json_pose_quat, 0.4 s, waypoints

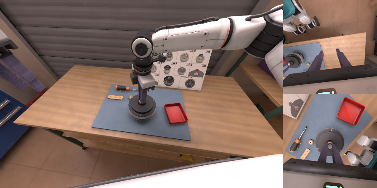R 436 -57 137, 0 0 -100, -98 -21 0, 18. L 420 321 291, 0 0 -100, 27 96 0, 56. Base. Head -8 49. Camera 147 -11 509, 65 -9 -75, -14 -99 0
{"right": {"position": [0.436, -0.057, 0.137], "rotation": [0.000, -0.777, 0.629, 0.001], "gripper": 0.018}, "left": {"position": [0.420, 0.321, 0.291], "rotation": [0.001, 0.136, 0.991, 0.002], "gripper": 0.056}, "base": [0.000, 0.000, 0.000], "head": [-0.143, 0.855]}

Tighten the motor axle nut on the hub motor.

{"right": {"rotation": [0.001, -0.774, 0.634, 0.001], "gripper": 0.033}, "left": {"position": [0.420, 0.320, 0.291]}}
